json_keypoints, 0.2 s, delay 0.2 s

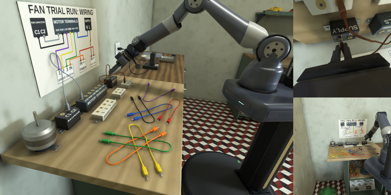R 736 -297 83, 69 -7 -72, 10 100 0, 13. Base. Camera 649 649 388, -12 -89 -44, -99 10 6
{"arm": {"points": [653.3, -289.0, 169.9, 734.4, -313.5, 83.3, 737.7, -280.6, 83.3]}, "base": [0.0, 0.0, 0.000]}

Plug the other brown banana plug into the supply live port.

{"arm": {"points": [652.6, -288.2, 161.4, 733.9, -305.9, 74.3, 735.8, -286.0, 74.4]}, "base": [0.0, 0.1, 0.000]}
